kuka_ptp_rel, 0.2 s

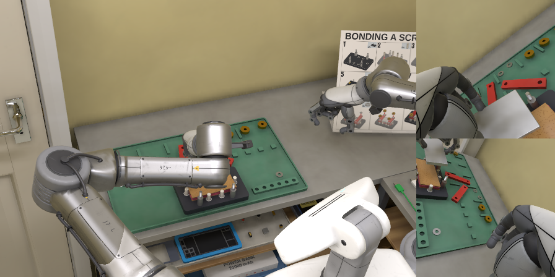R joints 93 89 -90 116 106 -43 -2, 612 -326 997, 0 0 -100, 71 71 0, 35, tips 14 15 125, 16 86 127, 7 47 80, -11 43 71. L joints 91 47 -86 124 53 -82 102, 616 34 954, 3 0 -100, -100 -1 -3, 32, tips 14 -16 126, 17 -80 125, 7 -48 68, -11 -46 60. Torso joints 628. Base. Camera -352 408 2049, 67 -27 -69, -33 -94 5

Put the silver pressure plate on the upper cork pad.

R: PTP_REL {A1 0.09, A2 -0.08, A3 0.02, A4 -0.01, A5 -0.05, A6 -0.10, A7 0.14}
R: GRIP(35.5)
L: PTP_REL {A1 -0.57, A2 -3.34, A3 -1.09, A4 -0.98, A5 -0.44, A6 -0.58, A7 2.15}
L: GRIP(16.3)
